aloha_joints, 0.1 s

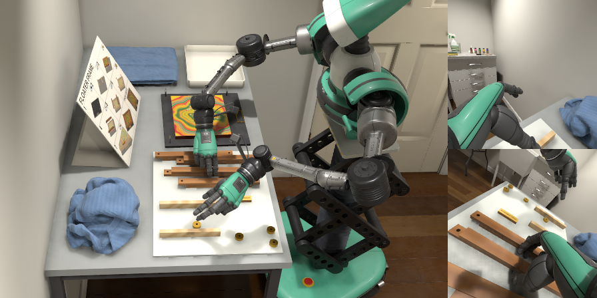R joints 76 21 -84 78 97 -56 -37, 484 66 37, -11 1 -99, 6 100 0, 33, tips 15 23 124, 24 71 125, 6 71 125, -10 40 66, -21 39 59. L joints 88 74 -104 123 4 -82 152, 550 354 152, 74 -1 -67, -28 -91 -30, 96, tips 15 12 123, 24 -106 124, 6 -106 126, -10 -40 67, -21 -39 59. Torso joints 235. Base. Camera 721 1500 1300, -14 -76 -63, -99 13 7
[1.541, 1.290, -1.816, 2.153, 0.066, -1.429, 2.660, 1.00, 0.015, 0.012, 0.123, 0.024, -0.106, 0.124, 0.006, -0.106, 0.126, -0.010, -0.040, 0.067, -0.021, -0.039, 0.059, 1.330, 0.366, -1.462, 1.366, 1.694, -0.979, -0.642, 0.35, 0.015, 0.023, 0.124, 0.024, 0.071, 0.125, 0.006, 0.071, 0.125, -0.010, 0.040, 0.066, -0.021, 0.039, 0.059, 0.235, 0.000, 0.000, 0.000]

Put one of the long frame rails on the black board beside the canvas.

[1.541, 1.290, -1.816, 2.153, 0.066, -1.428, 2.661, 1.00, 0.015, 0.012, 0.123, 0.024, -0.106, 0.124, 0.006, -0.107, 0.126, -0.010, -0.040, 0.067, -0.021, -0.039, 0.060, 1.321, 0.362, -1.463, 1.357, 1.691, -0.972, -0.649, 0.35, 0.015, 0.022, 0.124, 0.024, 0.072, 0.125, 0.006, 0.071, 0.125, -0.010, 0.040, 0.066, -0.021, 0.039, 0.059, 0.235, 0.000, 0.000, 0.000]
